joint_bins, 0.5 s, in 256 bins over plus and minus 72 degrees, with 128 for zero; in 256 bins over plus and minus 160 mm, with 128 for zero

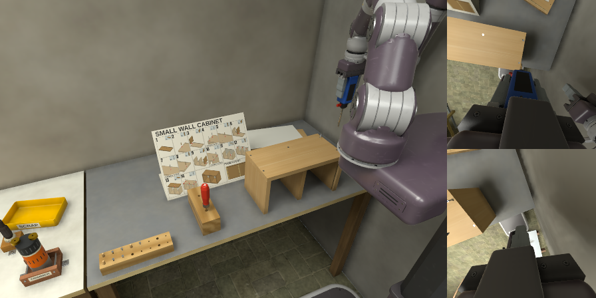R joints 15 32 17 116 1 15 -5, 371 -277 1126, 0 1 -100, -20 -98 -1, 0. L joints -37 27 30 71 0 52 37, 422 -89 1230, 1 -1 -100, 1 -100 1, 46. Torso joints 966. Base. Camera -321 682 1659, 77 -29 -57, -36 -93 -2

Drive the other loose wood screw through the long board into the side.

129 124 130 133 129 124 125 0 126 122 130 134 127 125 131 98 128 184 129 128
